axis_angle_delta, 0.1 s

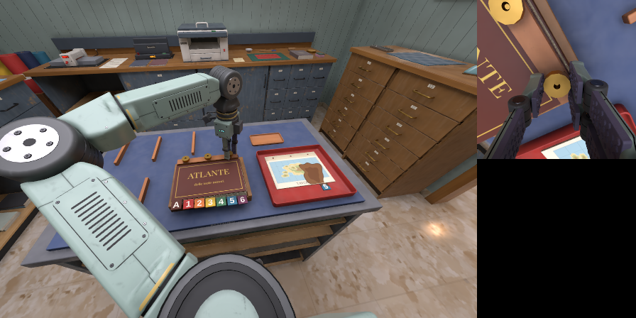R 672 -48 952, -1 0 -100, 86 -51 -1, 25. Base. Camera 236 -13 1350, 70 -11 -71, -16 -99 0

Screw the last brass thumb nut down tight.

position: 0.1 -0.1 0.0; rotation: -0.28 -0.24 0.93 0.5; gripper: 1.4
base: 0.0 0.0 0.0
